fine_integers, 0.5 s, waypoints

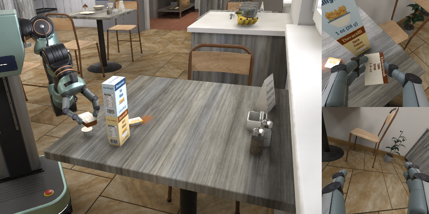R 402 -256 590, 81 48 -34, 58 -72 38, 126, tips 0 -75 146, 12 74 147, -12 74 147. L 545 296 818, 62 21 -76, 16 -98 -14, 33, tips 0 26 145, 12 -24 147, -12 -26 147. Camera 1426 164 1252, -82 37 -43, 42 91 -3
40172,-25639,59007,-22400,-11482,-17644,12610,0,-7487,14559,1152,7362,14675,-1151,7362,14675,54535,29573,81796,-27785,-1623,-9992,3336,0,2563,14513,1151,-2403,14659,-1152,-2563,14676

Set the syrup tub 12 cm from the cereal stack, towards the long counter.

40180,-25608,59010,-22386,-11489,-17658,12610,0,-7487,14560,1152,7360,14675,-1152,7360,14675,62113,25589,81481,-27905,-1039,-10127,1872,0,1751,14224,1152,-1751,14525,-1151,-1695,14472
